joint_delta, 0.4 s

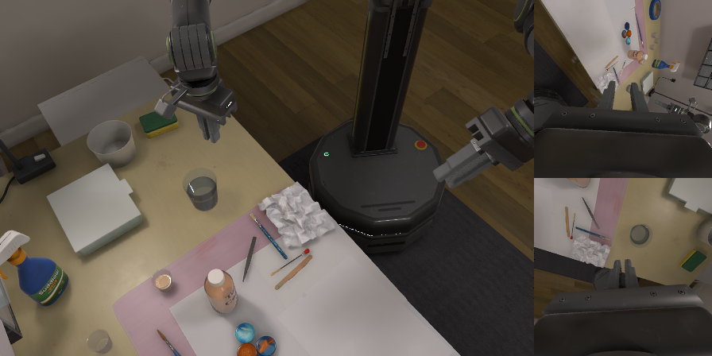R joints 9 57 92 57 -100 38, 436 -525 1027, 1 -1 -100, -56 -83 0, 6. L joints 50 -15 59 33 -83 29, 631 -135 1091, 11 -70 -71, 4 -71 70, 26. Torso joints 877. Camera 1043 -422 1709, -58 0 -81, 8 100 -6

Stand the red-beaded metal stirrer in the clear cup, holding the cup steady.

R650354431347402610502 L490499448646633440500
